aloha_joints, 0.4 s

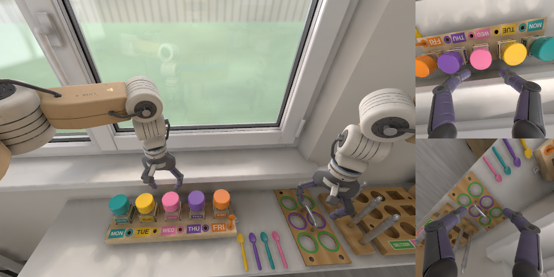R joints 102 42 -102 105 -84 7 99, 386 -300 199, 0 0 -100, 60 80 0, 68, tips 0 -42 146, 0 42 147. L joints 99 13 -100 79 -84 9 66, 436 156 198, 0 0 -100, 0 100 0, 53, tips 0 35 146, 0 -35 147. Torso joints 530. Base. Camera 107 2 653, 79 4 -61, 5 -100 0
[1.734, 0.228, -1.744, 1.380, -1.459, 0.164, 1.151, 0.42, 0.000, 0.035, 0.146, 0.000, -0.035, 0.147, 1.784, 0.733, -1.778, 1.835, -1.462, 0.116, 1.736, 0.54, 0.000, -0.042, 0.146, 0.000, 0.042, 0.147, 0.530, 0.000, 0.000, 0.000]

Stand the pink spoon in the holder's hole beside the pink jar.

[1.728, 0.228, -1.747, 1.378, -1.455, 0.161, 1.150, 0.42, 0.000, 0.035, 0.146, 0.000, -0.035, 0.146, 1.738, 0.680, -1.940, 1.925, -1.274, 0.013, 1.443, 0.32, 0.000, -0.028, 0.146, 0.000, 0.028, 0.147, 0.533, 0.000, 0.000, 0.000]
